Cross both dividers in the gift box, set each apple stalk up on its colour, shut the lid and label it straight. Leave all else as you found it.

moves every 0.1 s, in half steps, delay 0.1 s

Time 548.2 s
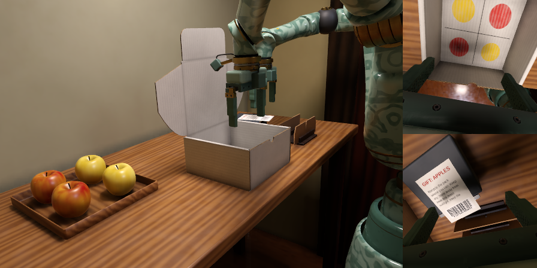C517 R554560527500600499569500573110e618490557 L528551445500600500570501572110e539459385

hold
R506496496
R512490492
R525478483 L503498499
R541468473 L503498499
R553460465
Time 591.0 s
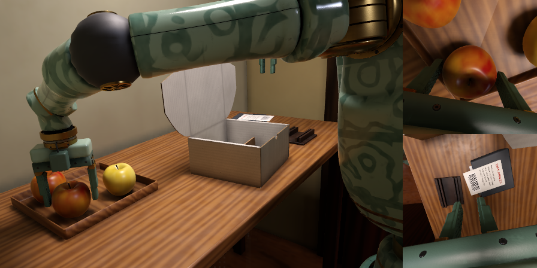C517 R556531513499600499415500553025e628475508 L426579402500600500598500521083e472502352

L501500498500500500497
hold
L500498500500500500497
hold
L500498500500500500497
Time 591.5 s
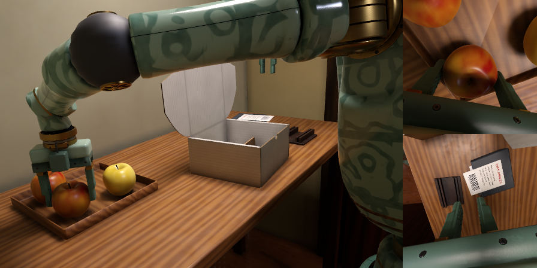C517 R556531513499600499415500553025e628475508 L426579402500600500598500521077e472502351

hold
L502500501500500500497
hold
L502500501500500500497
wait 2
L501484498
L500464500
L500430500
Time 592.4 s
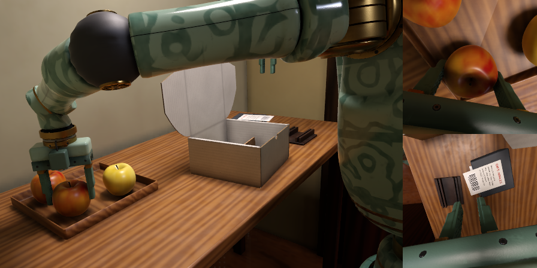C517 R555531514500600499415500553025e628475508 L426576402500600499598500521074e472501351

L504402500
L525392503500500500497
L551402508
L584434514
L608466518
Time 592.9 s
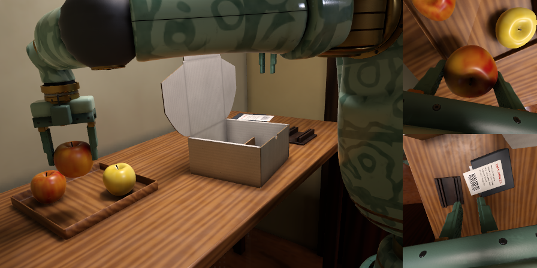C517 R555531513499600499415500553025e628475508 L433554403500600500598500521074e473495345

L621486520
L622490521
L624490521501498498500
L624490521e500490496
L624492526501500498500
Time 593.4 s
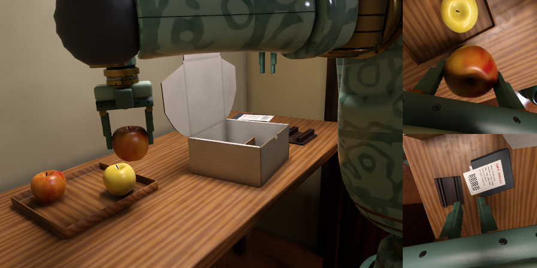C517 R555531513500600499415500553025e628475508 L463551409499600500598501521074e475494338

L619492532
L620494539
L617494547
L614496554
L611498560
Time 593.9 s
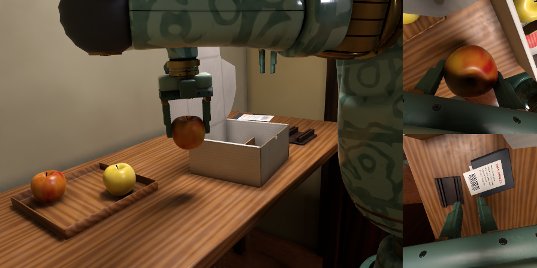C517 R555531513500600500415500553025e628475508 L493550419499600500598501521074e472491348

L610498563e496476619
L607498564e508472627
L601498563
L593500560
L571500546
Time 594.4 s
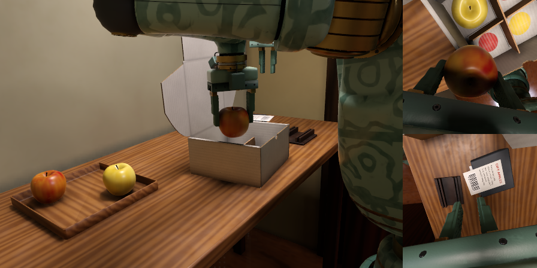C517 R556531513499600499415500553025e628475508 L519550435499600499598501521074e472485379

L547498528
L523498513
L510498502
hold
hold
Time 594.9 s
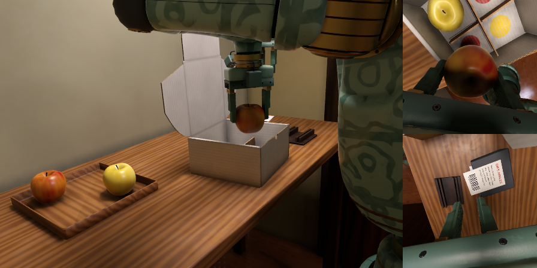C517 R555531513499600499415500553025e628475508 L528550440500600499598500521074e476484392

L501514498
L502534496
L502560495
L504580495
L503590497
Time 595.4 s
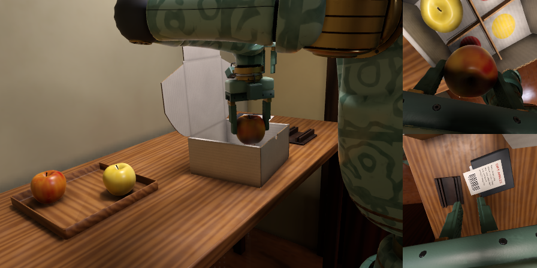C517 R556531514499600499415500553025e628475508 L528559440500600499598500521074e476489393

L501588498
L501566498
L501546498
L501530498
L501522498
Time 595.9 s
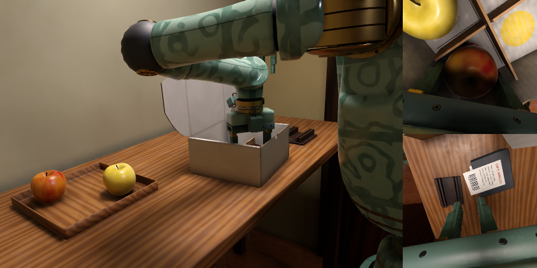C517 R556531514499600499415500553025e628475508 L528578440500600499598500521074e477503394

L501512498
L501506498500500500510
L501506498500500500506
hold
R501498498
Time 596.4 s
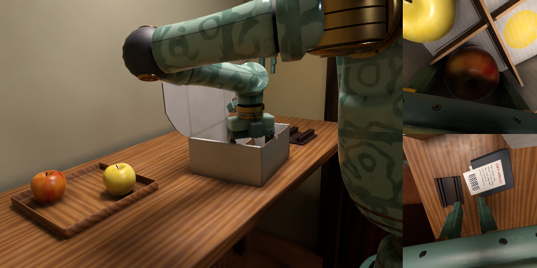C517 R555531514499600499415500553025e628475508 L528580440500600499598500521080e477505394

hold
L500498500
hold
hold
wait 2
L500484500
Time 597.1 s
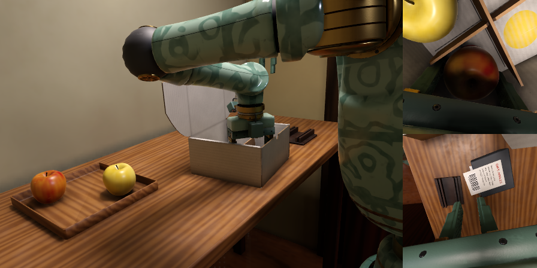C517 R556531513499600499415500553025e628475508 L528580440500600500598500521080e477505394

L500464500
L500434500
L499410497
L485396489
L469402477500500500512
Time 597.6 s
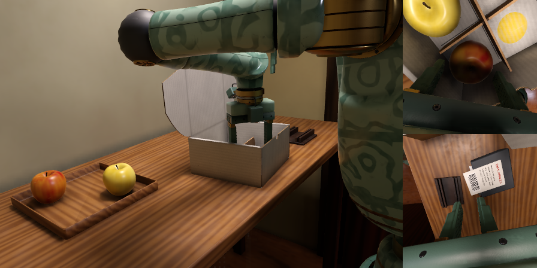C517 R556531513499600499415500553025e628475508 L528568440500600500598500521080e476496393

L440434457e477470415
L415468440498500499500
L403492429
L402498427
L403500429
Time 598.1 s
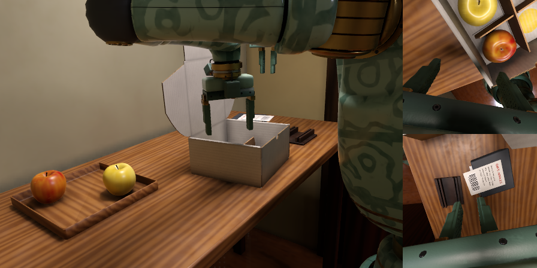C517 R555531513499600499415500553025e628475508 L512553428501600500598499521092e471489369

L398502434
L390506448
L388512462
L385518483
L382522503
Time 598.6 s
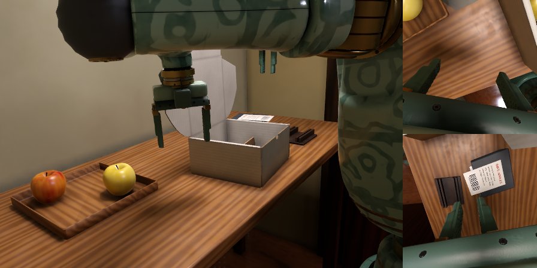C517 R556531513499600499415500553025e628475508 L485554414501600500598499521092e474493343

L385524525
L390528538
L396528545
L406526543
L430518532
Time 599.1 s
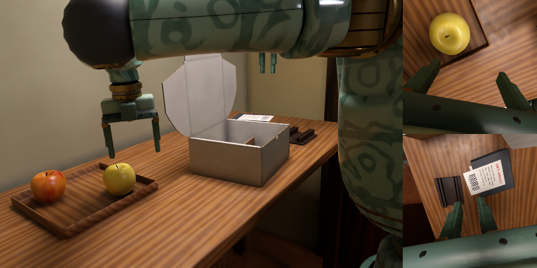C517 R556531513499600500415500553025e628475508 L456561420502600500598499521092e472496351

L456512520
L478506510e499496517
hold
hold
hold
